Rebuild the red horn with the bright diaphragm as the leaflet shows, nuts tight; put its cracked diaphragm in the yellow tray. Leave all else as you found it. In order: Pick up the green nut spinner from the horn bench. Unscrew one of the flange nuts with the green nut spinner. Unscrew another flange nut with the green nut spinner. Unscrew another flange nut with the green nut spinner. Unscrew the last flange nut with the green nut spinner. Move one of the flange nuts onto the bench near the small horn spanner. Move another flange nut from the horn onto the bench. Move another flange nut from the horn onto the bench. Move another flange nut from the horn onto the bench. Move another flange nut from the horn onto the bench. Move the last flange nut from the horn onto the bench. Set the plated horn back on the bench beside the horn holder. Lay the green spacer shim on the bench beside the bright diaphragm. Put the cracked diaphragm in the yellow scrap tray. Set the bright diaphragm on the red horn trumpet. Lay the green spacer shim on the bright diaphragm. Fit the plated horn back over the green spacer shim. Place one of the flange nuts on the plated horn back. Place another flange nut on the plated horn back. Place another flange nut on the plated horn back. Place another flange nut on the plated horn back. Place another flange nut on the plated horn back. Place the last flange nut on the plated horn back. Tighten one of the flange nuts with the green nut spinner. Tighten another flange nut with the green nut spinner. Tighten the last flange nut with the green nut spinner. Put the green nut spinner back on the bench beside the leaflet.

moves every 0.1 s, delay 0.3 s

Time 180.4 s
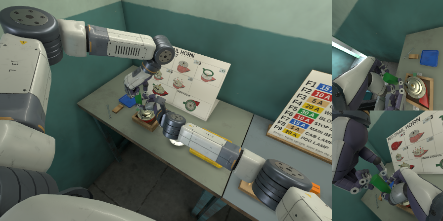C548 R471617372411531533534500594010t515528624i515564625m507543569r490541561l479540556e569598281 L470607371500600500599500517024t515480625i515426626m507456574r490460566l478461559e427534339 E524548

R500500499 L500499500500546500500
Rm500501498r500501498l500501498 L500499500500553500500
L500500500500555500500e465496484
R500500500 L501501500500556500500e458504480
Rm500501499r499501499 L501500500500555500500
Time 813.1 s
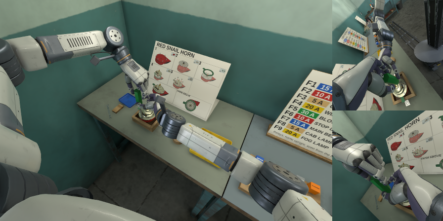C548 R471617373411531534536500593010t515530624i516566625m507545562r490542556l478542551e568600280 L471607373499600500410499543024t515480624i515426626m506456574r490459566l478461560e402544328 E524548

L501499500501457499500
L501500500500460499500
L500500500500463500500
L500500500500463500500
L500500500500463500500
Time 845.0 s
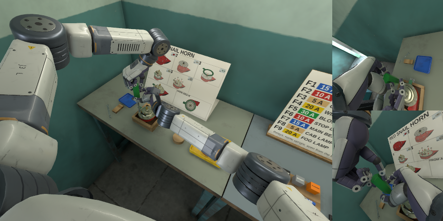C548 R467617383411531534535500593022t516521624i515573625m506544571r490541563l478540556e557596284 L466606384500600500598500519011t515473624i515437626m507457572r490460564l479460558e429538340 E524548

Rr500499501l500500501 Lm500500497r500500497l500500498
Rr500499501 L500500500500504500500
L500500500500513500500m500500497r500499497l500499498
Rl501499501 L500500501500527500500e488491495
L499500501500541500500
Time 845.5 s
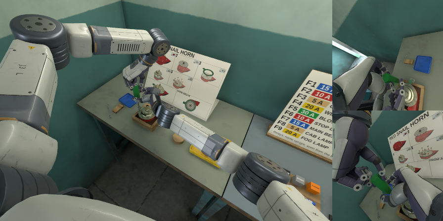C548 R467617383411531534535500593022t516521624i515573625m506543574r490541565l478540558e557596284 L466606384500600500598500519011t515473624i516437626m507456568r490460560l479460555e429538340 E524548

L499500501500550500500m500499498r500499498l500499498
L500500500500554500500e464495485
L500500500500554500500
R500500500 L501500500500555500500t502486497r500498499e458501478
L501500501500555500500
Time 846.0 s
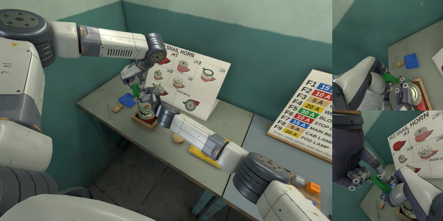C547 R467617383411531534535500594022t516521624i515573625m507543574r490540566l479539559e557595284 L466606384500600500594500466011t515473624i516437626m507456564r490459557l478459552e420535337 E524548

L501500500500555499500e456507471
L500501500500554499500
L500501500500553499500e464518472
L500501500500549499500
L500501500500544499500
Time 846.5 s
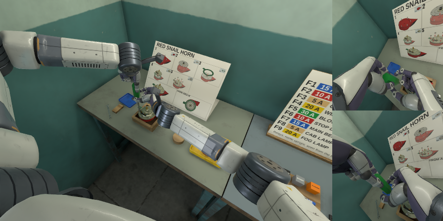C547 R467617383411531534535500594022t516521624i515573625m507543574r490540566l479539559e557595284 L467606384499600500524500403011t516472625i516437626m507455563r490457556l478458551e400536325 E524548

L500501500500540500500
L500501500500537500500
L500501500500537500500e501500501
L499501501500538499500
L499500501500538499500
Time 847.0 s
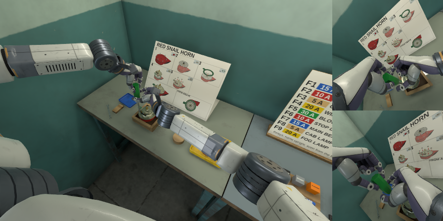C547 R467617383411531534535500593022t516521624i515573625m507543574r490540566l479539559e557596284 L467606384499600500444500417011t516472625i516437626m507455563r490457556l478458551e388542315 E524548

L500501500500540500500
L501501499500542500500e519501518
L501501499500546500500
L500500499500552500500t499487496
L500500499499555500500
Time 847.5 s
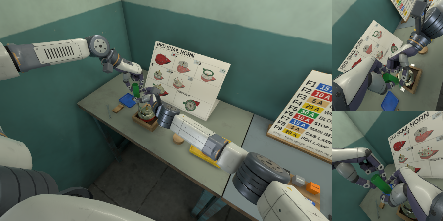C547 R467617383411531534536500593022t516521624i515573625m507543574r490540566l479539559e557596284 L467607384499600500405500470011t517472625i516437626m507455563r490457556l478458551e391543319 E524548

L499501500499555500500e546501529
L499500500500555500500
L499500499500556501500
L499500499500557501500e549499520
L499500500500556501500
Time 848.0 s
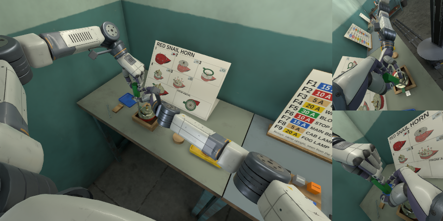C548 R467616383411531534536500593022t516521624i515573625m507543574r490540566l479539559e557595284 L467606383500600500417500556011t516472624i516437626m507455563r490457556l478458551e408544332 E524548

L498500501500555502500
L498500500500555502500e528494507
L498500501500540502500
L499500501500519501500
L499500501
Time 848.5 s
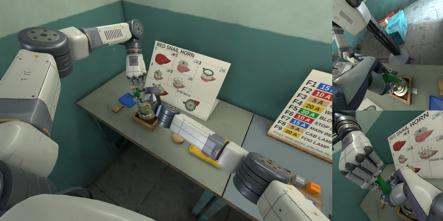C548 R467617383411531534536500593022t516521624i515573625m507543574r490540566l479539559e557595284 L466606383502600500500500600011t516472624i516437626m507455563r490457556l478458551e429544341 E524548

hold
hold
Rt499505500i500495500 Lt501491498i501509497
Lt500498500i500502500
Rt499505500i500495500 Lt500502500i500499500
